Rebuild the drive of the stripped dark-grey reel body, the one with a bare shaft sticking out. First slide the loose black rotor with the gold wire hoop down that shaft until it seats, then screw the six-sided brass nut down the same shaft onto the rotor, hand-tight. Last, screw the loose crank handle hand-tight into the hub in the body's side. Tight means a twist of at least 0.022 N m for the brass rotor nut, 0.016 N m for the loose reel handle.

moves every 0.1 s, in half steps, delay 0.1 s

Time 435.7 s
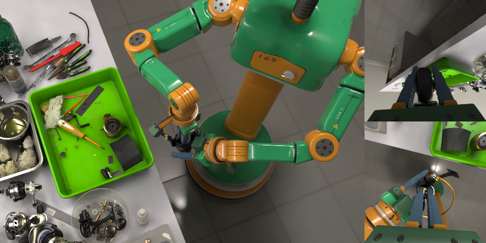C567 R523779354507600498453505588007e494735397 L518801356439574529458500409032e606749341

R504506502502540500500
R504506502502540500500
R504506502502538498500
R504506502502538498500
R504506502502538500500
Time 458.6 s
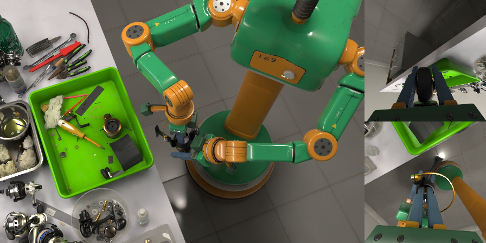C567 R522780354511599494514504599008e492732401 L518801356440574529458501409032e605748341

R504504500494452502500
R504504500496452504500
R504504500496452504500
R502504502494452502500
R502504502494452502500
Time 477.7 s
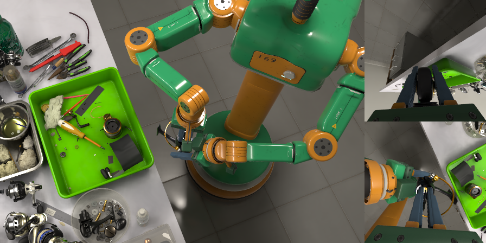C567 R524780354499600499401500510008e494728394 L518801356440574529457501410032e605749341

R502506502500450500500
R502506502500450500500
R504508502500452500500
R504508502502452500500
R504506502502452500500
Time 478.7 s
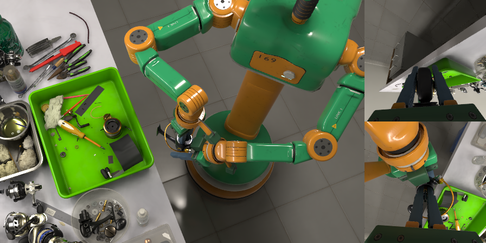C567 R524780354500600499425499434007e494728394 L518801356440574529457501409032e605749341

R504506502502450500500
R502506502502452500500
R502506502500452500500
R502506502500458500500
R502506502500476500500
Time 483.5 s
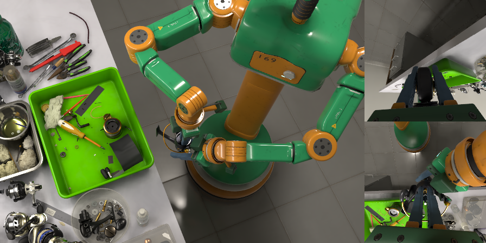C567 R524781354500600500525500403007e494728394 L518802356440574529458501409032e605749341

R504504502
R504496502
R504490502
R504488502
R504490502
hold
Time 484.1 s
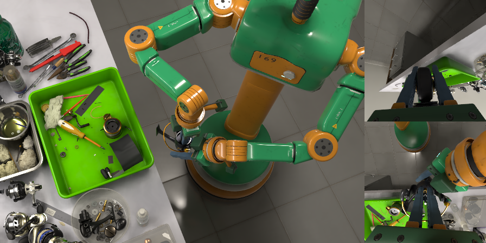C567 R524779354500600500525500403007e494727394 L518800356439574529457501410032e605748341

hold
hold
hold
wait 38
R500504500
R498512500
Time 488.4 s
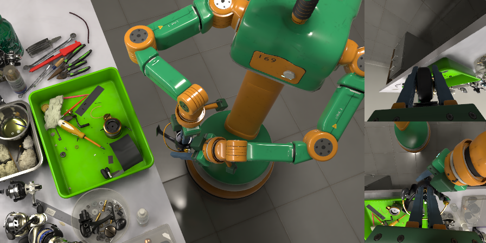C567 R524778354500600500525500403007e494727394 L518801356440574529457501410032e605748341

R498518500
R500516502
R502514502
R502512502
R502512500
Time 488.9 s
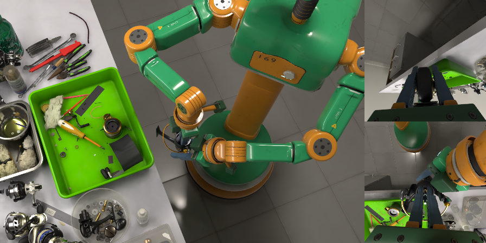C567 R523781354501600500525500403007e494728395 L518802356440575529458501409032e605749341

R502514500
R502514502498490502500
R502514502498476502500
R502514502500466502500
R502516502502462500500
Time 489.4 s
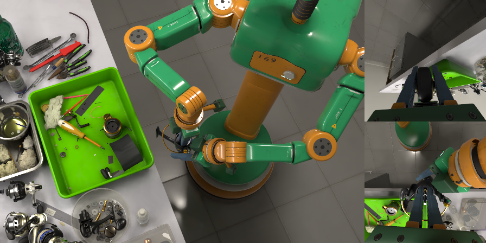C567 R523781354500600499536499407007e494728395 L518802356440575529458501409032e605749341

R504516502502460500500
R504514502500460502500
R504514502500460502500
R504516502500460500500
R504516502502466500500
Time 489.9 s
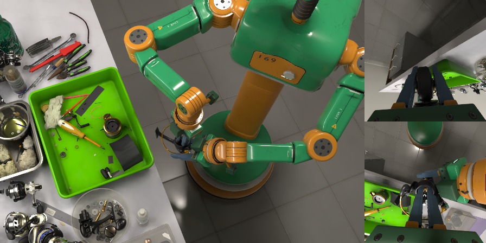C567 R523782353500600499565499424008e494728395 L518802356439574529458501409032e605749341

R506516504502476502500
R506516504500484502500
R506516504500486500500
R506514504502486500500
R504516504502484500500
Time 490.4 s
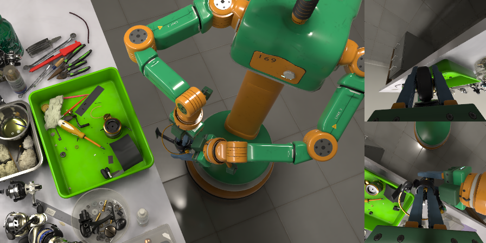C567 R523782353500600498578499437009e494728395 L518803356439574529458501409032e605749341

R506516502502484502500
R506516502502486502500
R506516504500486502500
R506516504500486500500
R504516504502484500500
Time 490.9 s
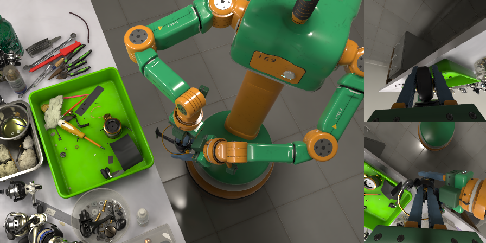C567 R523782353500600499584499445009e494728395 L518803356439574529458501409032e606750341

R502500502500504500500 L502498502500500500500
hold
hold
R504500502
hold
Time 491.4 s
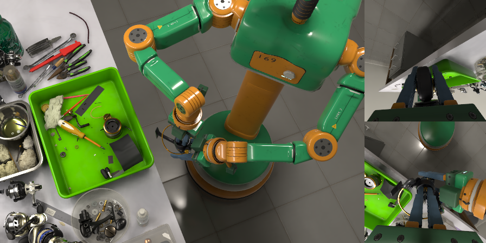C567 R523782353500600498584499446008e494728395 L518803356439574529458501409032e605750341

hold
R504498502
R504496502
R504494502
L504500502
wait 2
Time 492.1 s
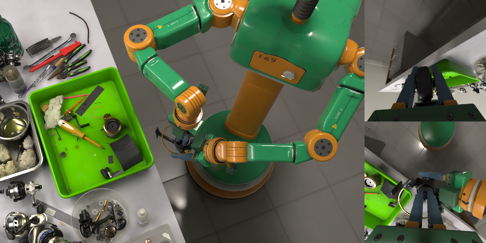C567 R523781353500600498584499446007e494728395 L518803356439574529458501409032e606750341

hold
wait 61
R504502502504500494500
R504506502509500487500
R504508502507500490500
R504508502
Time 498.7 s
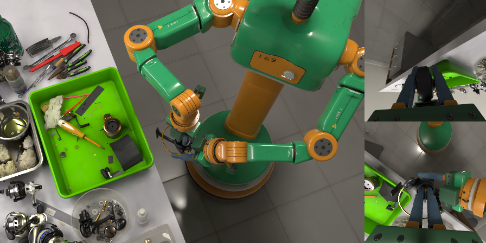C567 R523782353506600503584496446007e494728395 L518803356439574529458501409032e605750341

hold
R502502502500502500500
R502504502500524502500
R502504502502550502500
R502504502504564502500
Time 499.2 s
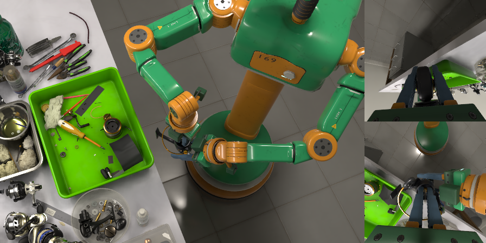C567 R523782353507600503577496436007e494729395 L518803356439574529458501409032e605750342

R504506502504566502500
R504506502502566504500
R504504502502568504500
R504504502504568502500
R504506502504568502500
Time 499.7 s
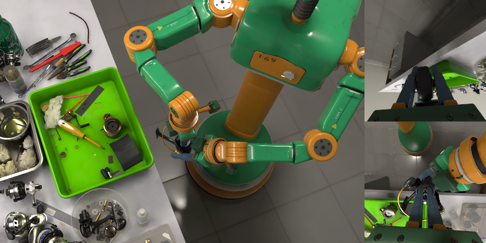C567 R523783353507600503527501404007e494729395 L518803356439574529458501409032e605750342

R504506502502568502500
R504506502502568502500
R504506502504568502500
R504506502504566502500
R504504502502554502500
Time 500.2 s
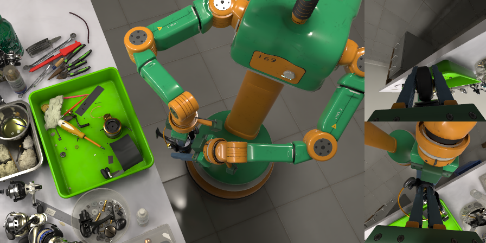C567 R523783354507600503467505406007e494730395 L518803356439574529458501409032e605750342

R504504502502542502500
R504506502502536502500
R504506502500534502500
R502506502500534502500
R502506502502534500500
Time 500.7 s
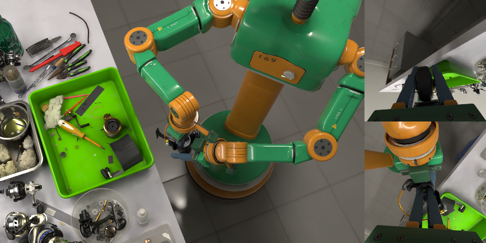C567 R523783354506600503435506424007e494730395 L518803356439574529458501409032e606750342

R502504502502534500500
R504504500500534502500
R504506500500534502500
R504506502502534502500
R502506502502534502500
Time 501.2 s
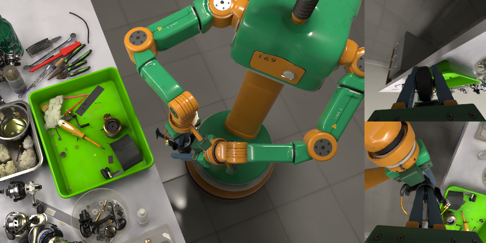C567 R523783353507600503416507447007e494730395 L518803356439574529458501409032e605750342

R502506502500532502500
R504506502500522502500
hold
R504504502500502500500
hold
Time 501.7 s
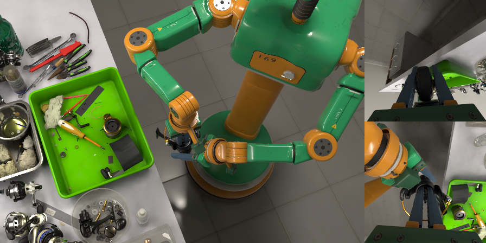C567 R523783354507600503407507464007e494730395 L518803356439574529458501409032e606750342

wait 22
R502500500
R502492500
R502486500
R502484502
R502482502
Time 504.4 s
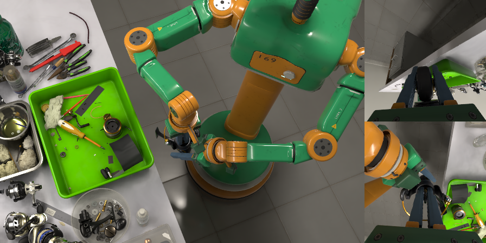C567 R523781353507600503407507464007e494730395 L518802356439574529458501409032e605750341

R502484502
R502490502
hold
hold
hold
hold
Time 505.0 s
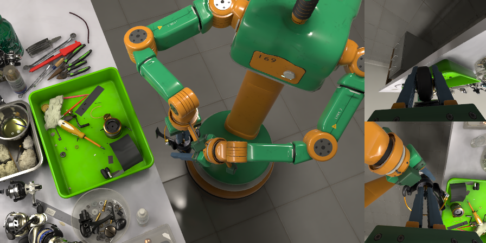C567 R523778353507600503407507464007e494728395 L518803356439574529458501409032e605750341

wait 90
R502498502500500500509
hold
hold
hold
R502488500
R502464500e501476492
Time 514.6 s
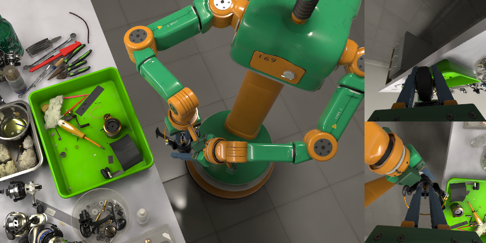C567 R523778353507600503407507464016e494728395 L518803356439574529458501409032e605750341

R498448500500496500500e500460494
R494450502500490500500e496460500
R490462507498480500504e498468506
R487478509498468498500
R481488511498456498504
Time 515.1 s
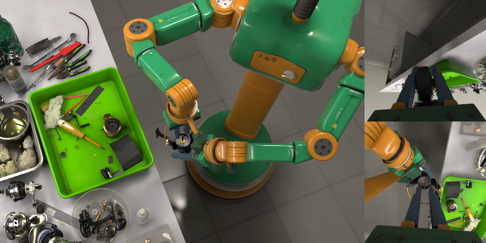C567 R521768353507600502410507457019e493720395 L518803356439574529458501409032e605750342

R479494511498450498500e493492516
R479498513498450498503e493488518
R479500513498450498500
R475504516498452500503
R471514518498458500500
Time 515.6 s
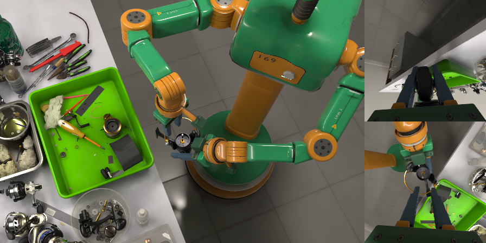C567 R515766356508600503437507423026e491718400 L518803356439574529458501409032e605750341

R467526520500468500500
R467540520500480500500
R475550520
R487554513500498502500
R497552508
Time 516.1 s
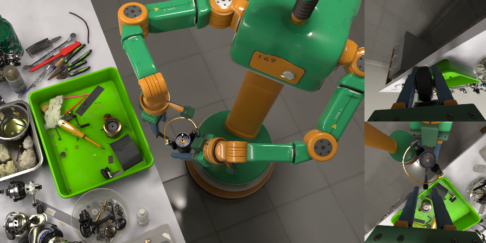C567 R506775361508600503458507410029e489722407 L518803356439574529458501409032e605750341

R504550504
R506548504
R506550504
R506540504
R504520502
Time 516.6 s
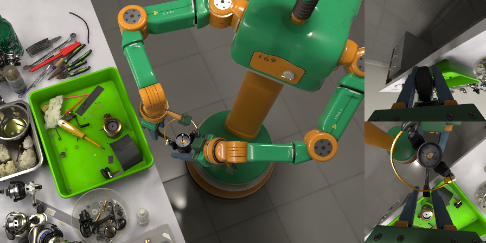C567 R506788362508600504458507410029e489727409 L518803356439574529458501409032e606750341

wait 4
R502498502
hold
R502498502
hold
hold
hold
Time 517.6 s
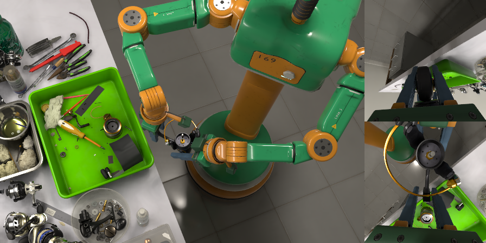C567 R506791362508600504458506410029e489728409 L518803356439574529458501409032e605750341

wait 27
R500500498498496498500
R500502496496494498471
hold
hold
hold
hold
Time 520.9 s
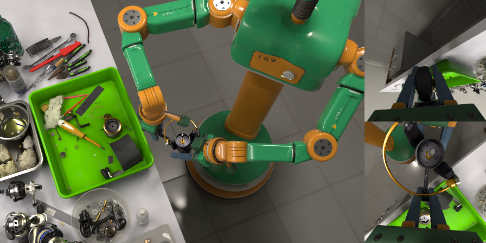C567 R506791361508600502460505408015e489728409 L518803356439574529458501409032e605750341

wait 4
L504498502500500500510
L504498502500500500506
hold
hold
hold
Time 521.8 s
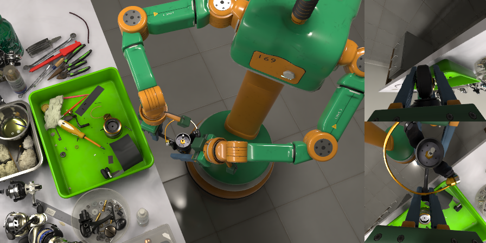C567 R506791361508600502460505408015e489728409 L518803356439574529458501409038e606750341

L504500502502500498500
L506502502502498494500
L506504502501498492500
L506504502501498492500
L506500502502498496500
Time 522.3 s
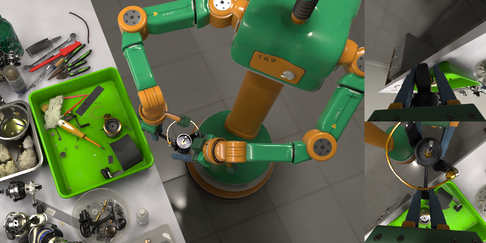C567 R506791361508600502460505408015e489728409 L519803356442576529459503409038e605749341

hold
hold
hold
L502500502500500500462
hold
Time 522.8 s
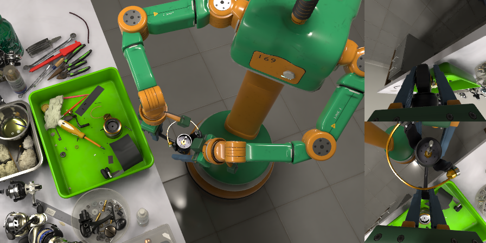C567 R506791361508600502460505408015e489728409 L519803356443577529460505408038e604749341

hold
hold
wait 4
L502498502500500500509
hold
hold
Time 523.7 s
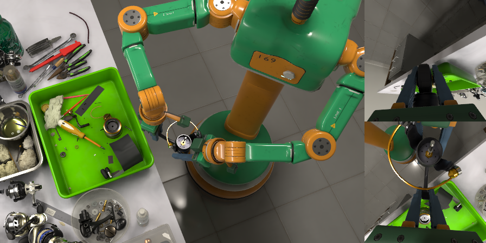C567 R506791361508600502460505409015e489728409 L519803356443577529460505409032e604749341

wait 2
L506500502
L508502499
L508502499
L508502499
L510502499
L510502497
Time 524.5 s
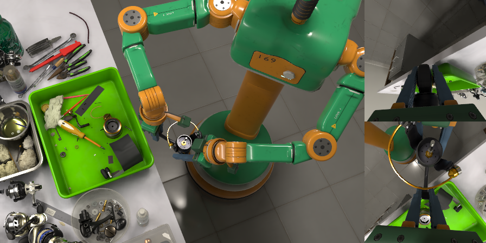C567 R506792361508600502460505408015e489728409 L520804356443576529460505408032e605749341

hold
hold
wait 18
L508500499
L508502499
L508502499
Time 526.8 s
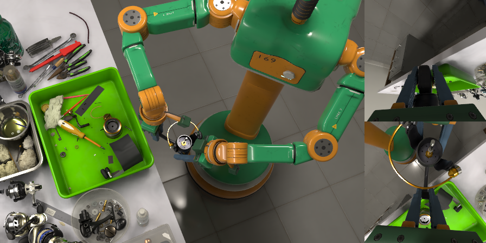C567 R506791361509600502460505408015e489728409 L520804355443576529460505409032e606749341

hold
hold
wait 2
L504500500500500500490
hold
hold
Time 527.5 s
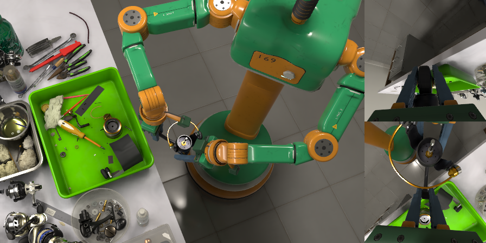C567 R506792361508600502460505408015e489728409 L521804355443576529460505409032e606750341

hold
L504498502
L502498502
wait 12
R502498502
hold
hold
hold
hold
hold
hold
hold
R504494502
R506490500
R508488497
R508488499
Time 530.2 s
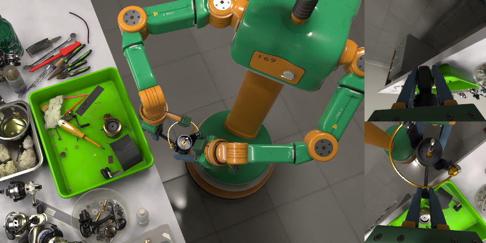C567 R506791361508600502460505408015e489728409 L520804355442576529460505408032e606749341

R508488499
R508488499
R508488497
R508490497
hold
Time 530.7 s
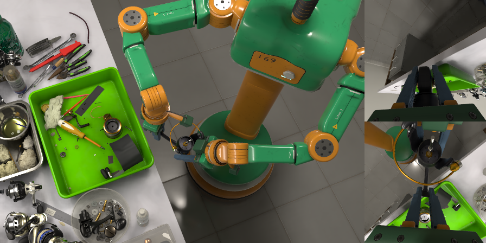C567 R507789361508600502460505408015e489727408 L521804355442576529460505408032e606750341

R506494500498500498514
hold
R502498502500500500500
R502500502
hold
